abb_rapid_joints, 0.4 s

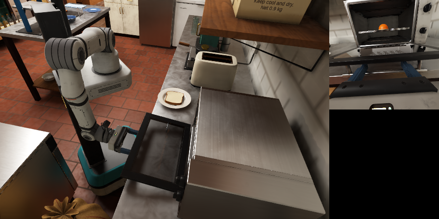R joints 124 70 117 102 86 -7, 7 -473 846, 71 -70 -10, -70 -71 0, 96. Torso joints 567. Camera -214 -952 1525, 44 60 -67, 83 -55 5
MoveAbsJ [123.5,69.6,117.3,101.8,85.6,-7.1], vmax, fine, tool0;
g_MoveTo 96.3;
Set_torso [566.8];

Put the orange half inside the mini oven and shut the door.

MoveAbsJ [122.8,62.0,121.9,102.1,79.6,-3.9], vmax, fine, tool0;
